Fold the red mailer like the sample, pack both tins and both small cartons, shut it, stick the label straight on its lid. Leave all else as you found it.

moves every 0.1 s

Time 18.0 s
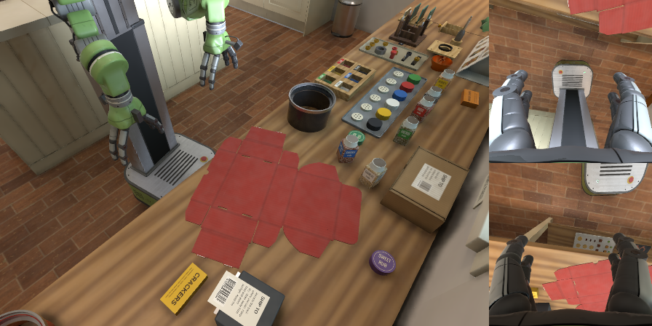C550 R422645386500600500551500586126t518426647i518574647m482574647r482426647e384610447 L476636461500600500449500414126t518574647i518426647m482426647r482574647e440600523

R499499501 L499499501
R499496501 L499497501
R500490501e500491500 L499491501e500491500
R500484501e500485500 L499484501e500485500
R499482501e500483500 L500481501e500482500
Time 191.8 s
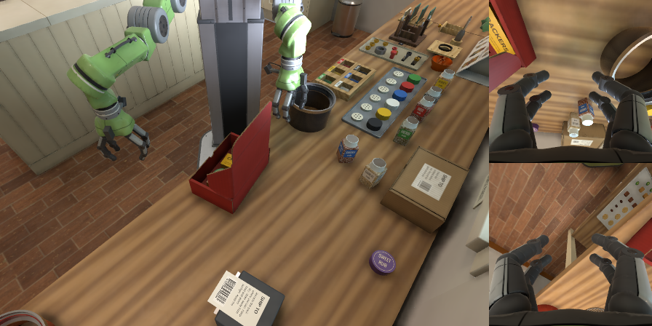C550 R414651382500600500600500503065t518460646i518540646m482540646r482459647e427593458 L535645422509599490561502579065t519540647i518459647m482459647r482540647e534596505

L547500468498502497500
L548500469498502497500
L548500468498502498500
L547500468498502498500
L547500468498502497500
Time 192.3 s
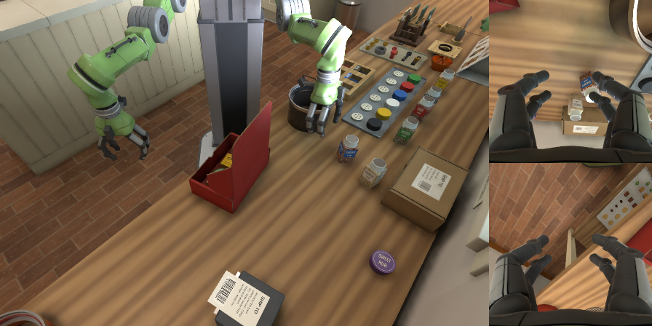C550 R414651382500600500600500503065t518460646i518540646m482540646r482459647e427593458 L561645404512598487564502577065t519540647i518459647m482459647r482540647e537598488

L548499468498502497500
L549499469497502497500
L550500472497503497500
L552502478497503497500
L554504485497503497500
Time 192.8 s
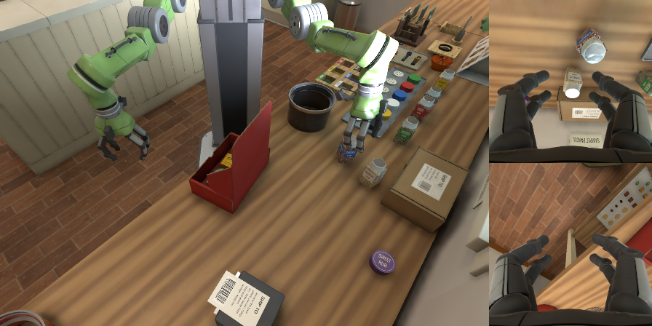C550 R414651382500600500600500503065t518460646i518540646m482540646r482459647e427593458 L587645390515598484568502573065t519540647i518459647m482459647r482540647e547596472

L556505491497503497500
L557505493497503497500
L556506494497503497500
L556506493497503496500
L556506492497503496500
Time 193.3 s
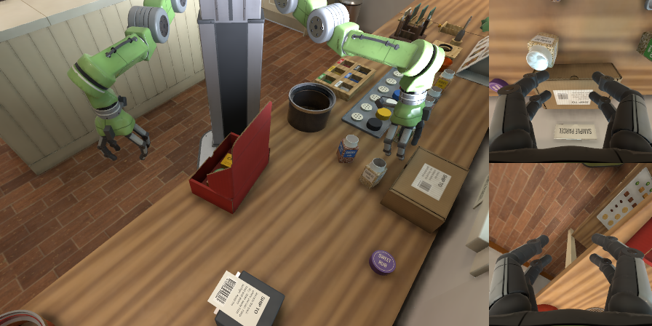C550 R414651382500600500600500503065t518460646i518540646m482540646r482459647e427593458 L616648386518596479572502570065t519540647i518459647m482459647r482540647e561594464

L556507491497503496500
L556509490497504496500
L555510488497504496500
L543507490497503497500
L522503496
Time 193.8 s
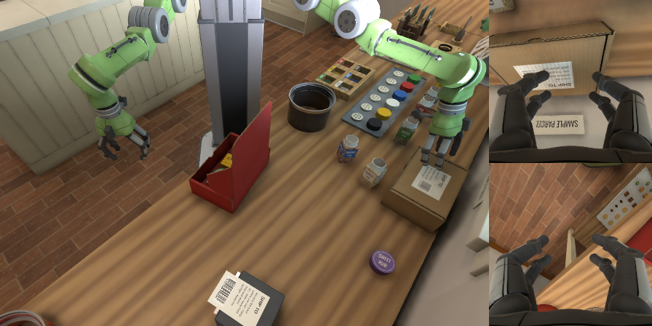C550 R414651382500600500600500503065t518460646i518540646m482540646r482459647e427593458 L641653380521594474576501565065t519540647i518459647m482459647r482540647e578586455

hold
hold
hold
hold
B501499500
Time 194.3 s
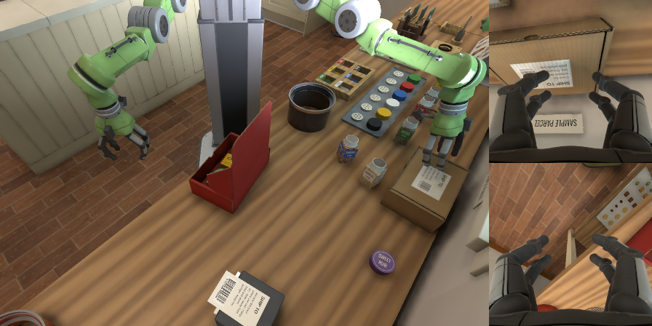C550 R414651382500600500600500503065t518460646i518540646m482540646r482459647e427593458 L642653380521594474576501565065t519540647i518459647m482459647r482540647e578586455

B506496498
B514489494
B525481489
B535474485
B542468482
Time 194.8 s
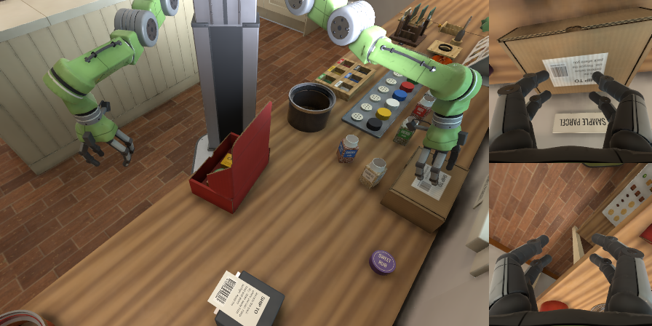C550 R401650374500600500600500499065t518460646i518540646m482540646r482459647e418593450 L629653364520594473578501562065t519540647i518459647m482459647r482540647e570586443

B547464480
B549462480
B549462480
L501498504 B546464480
B541468482
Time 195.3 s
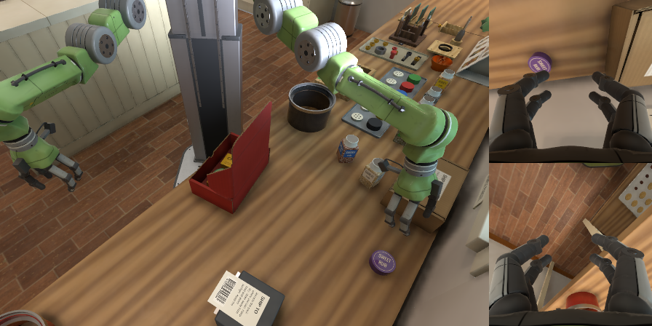C550 R371651354500600500600500492065t518460646i518540646m482540646r482459647e394593431 L597653328519594472582501557065t519540647i518459647m482459647r482540647e545586412

B534474485
B526481490
B515489494
hold
hold
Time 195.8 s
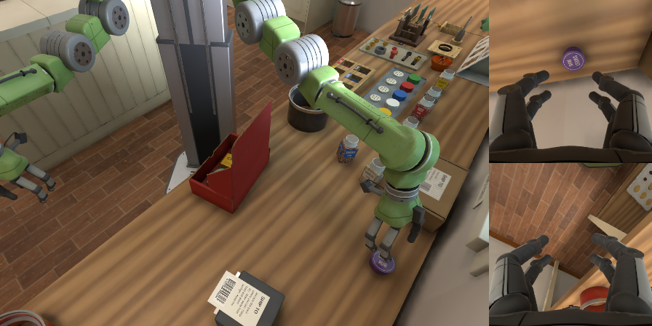C550 R359651348501600500599500489065t518460646i518540646m482540646r482459647e383593422 L585653315518594471584500555065t519540647i518459647m482459647r482540647e532586399

hold
hold
hold
hold
hold
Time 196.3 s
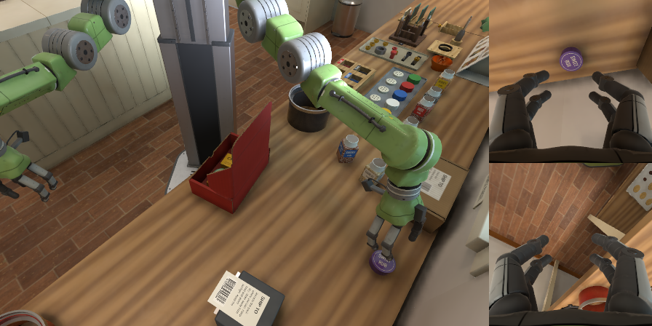C550 R360651348500600500599500489065t518460646i518540646m482540646r482459647e383593422 L585653316518594471584501555065t519540647i518459647m482459647r482540647e533586399

hold
hold
hold
hold
R499504500e499503498 L499503500e500502498
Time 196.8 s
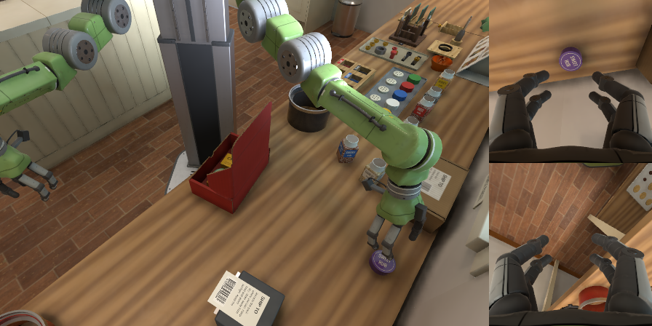C550 R360651348500600500599500489065t518460646i518540646m482540646r482459647e383593422 L586653316518594471584501555065t519540647i518459647m482459647r482540647e533586399

R499511500e500511498 L498510500e500510498
R499520501e500519499 L498518501e500518499
R500525502e500523499 L499524502e500522499
R500526502e500524499 L500525502e501522498
R500525501e500524498 L500524501e501523498
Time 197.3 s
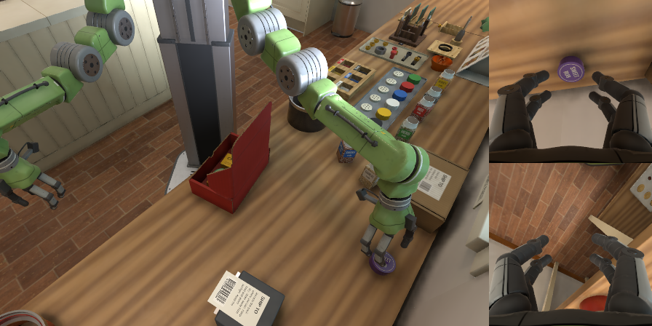C550 R360662348500600500599500489065t518460646i518540646m482540646r482459647e383602422 L585665316518594471584501555065t519540647i518459647m482459647r482540647e533594399

R499522501e499523498 L500521501e500523498
R499517501e499520498 L499516501e500521499
R499508501e500512498 L499507501e500513499
hold
hold
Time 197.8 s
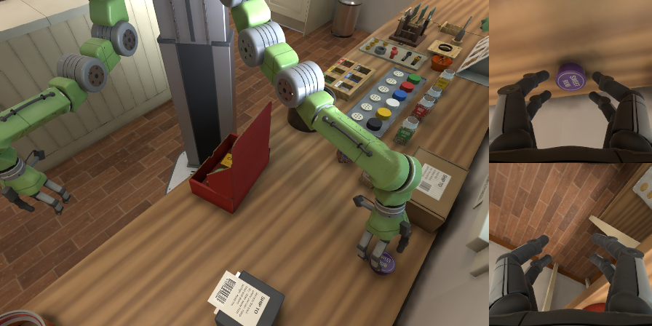C550 R360668348500600500599500489065t518460646i518540646m482540646r482459647e383610422 L586670316518594471584501555065t519540647i518459647m482459647r482540647e533603399

hold
hold
L503509495t500498500i500502500m500502500r500498500
L507517490500500499500t500495500i500505500m500505500r500495500
L506518492
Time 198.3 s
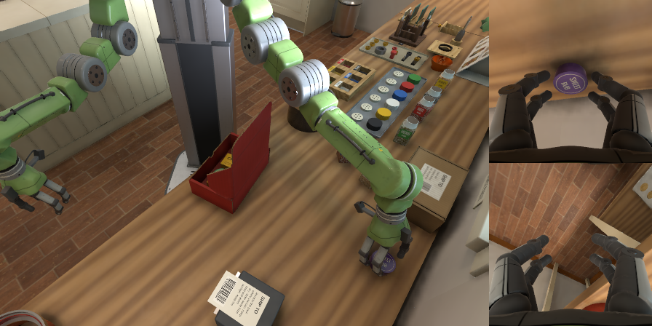C550 R360668348500600500599500489065t518460646i518540646m482540646r482459647e383610422 L588675313518594471584500555060t519537647i518462647m482462647r482538647e535600396

L502513498t500495500i500505500m500505500r500495500
L499507501t500495500i500505500m500505500r500495500
Lt500495500i500505500m500505500r500495500
Lt500495500i500505500m500505500r500495500
Lt500495500i500505500m500506500r500495500
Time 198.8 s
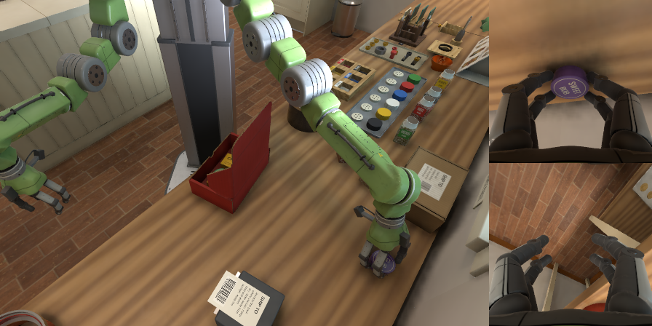C550 R360668349500600500599500489065t518460646i518540646m482540646r482459647e383610422 L588678312518594471584501555050t519531647i518466647m482468647r482532647e536599394

Lt500499500i500505500m500506500r500495500
L499497502i500501500m500501500r500495500
R500500501 L499479504t500497499i500504499m500504499r500497499
L499460508t500492498i500508498m500509497r500492498
L498458524t500489497i500514497m500515496r500487496
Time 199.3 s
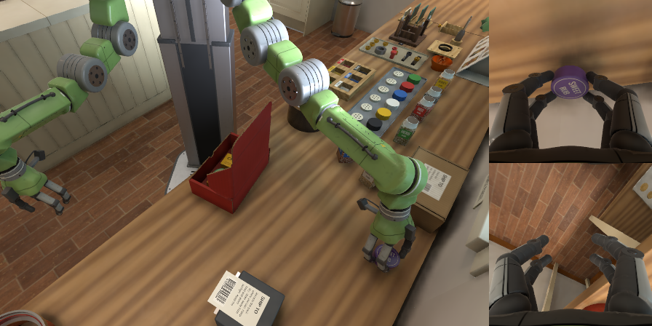C550 R360668348500600500599500489065t518460646i518540646m482540646r482459647e383610422 L588670313519594471584500555047t519531647i518467647m482470647r482529647e534600396

L495470542t500489497i500514497m500515496r500486496
L494483553
L494489554
L494493555i500514497r500488497
L494494552
